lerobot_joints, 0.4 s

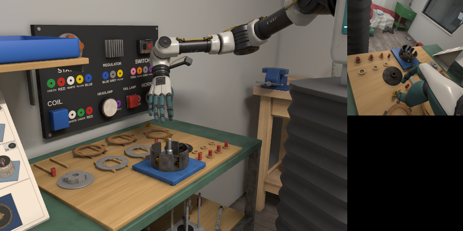R joints -1 67 86 106 -81 -68, 341 -466 106, -13 10 -99, 45 89 3, 61, tips 20 27 125, 21 66 125, 4 139 114, -16 134 108, -35 118 91. Torso joints 437. Base. Camera 717 518 405, -36 -89 -27, -93 37 1
{"j1.pos": -1.0, "j2.pos": 67.1, "j3.pos": 86.1, "j4.pos": 106.3, "j5.pos": -80.6, "j6.pos": -68.3, "grip.pos": 63, "thumb_x.pos": 19.7, "thumb_y.pos": 26.6, "thumb_z.pos": 125.1, "index_x.pos": 21.0, "index_y.pos": 66.2, "index_z.pos": 125.3, "middle_x.pos": 3.7, "middle_y.pos": 138.8, "middle_z.pos": 114.2, "ring_x.pos": -16.0, "ring_y.pos": 133.5, "ring_z.pos": 108.2, "little_x.pos": -34.5, "little_y.pos": 118.3, "little_z.pos": 91.2, "t1.pos": 436.6, "forward.pos": 0.0, "left.pos": 0.0, "turn_left.pos": 0.0}

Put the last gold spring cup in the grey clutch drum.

{"j1.pos": -12.4, "j2.pos": 75.5, "j3.pos": 79.6, "j4.pos": 116.4, "j5.pos": -58.0, "j6.pos": -82.8, "grip.pos": 63, "thumb_x.pos": 19.7, "thumb_y.pos": 26.1, "thumb_z.pos": 125.1, "index_x.pos": 21.0, "index_y.pos": 65.9, "index_z.pos": 125.8, "middle_x.pos": 3.7, "middle_y.pos": 139.0, "middle_z.pos": 114.1, "ring_x.pos": -16.0, "ring_y.pos": 133.6, "ring_z.pos": 108.1, "little_x.pos": -34.4, "little_y.pos": 118.3, "little_z.pos": 91.2, "t1.pos": 436.5, "forward.pos": -0.1, "left.pos": 0.2, "turn_left.pos": 0.0}
